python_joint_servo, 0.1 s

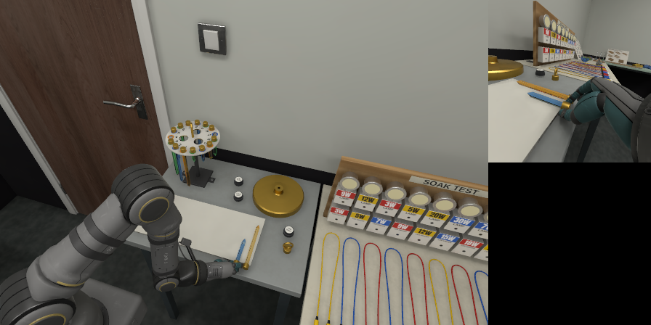R joints 35 53 2 135 20 -72 45, 376 -255 14, 64 -19 -74, 1 -97 26, 1, tips 13 31 104, 13 56 105, 4 34 54. Torso joints 578. Base. Camera -36 -402 847, 69 21 -69, 30 -95 1
arm.servo_j([0.617, 0.921, 0.033, 2.359, 0.347, -1.257, 0.787])
arm.gripper.move(0.001)
arm.move_thumb(0.013, 0.031, 0.104)
arm.move_index(0.013, 0.056, 0.105)
arm.move_middle(0.004, 0.034, 0.054)
torso.move(0.578)
base.move(0.000, 0.000, 0.000)

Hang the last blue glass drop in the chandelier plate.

arm.servo_j([0.617, 0.891, 0.033, 2.377, 0.349, -1.245, 0.783])
arm.gripper.move(0.000)
arm.move_thumb(0.014, 0.042, 0.100)
arm.move_index(0.014, 0.043, 0.101)
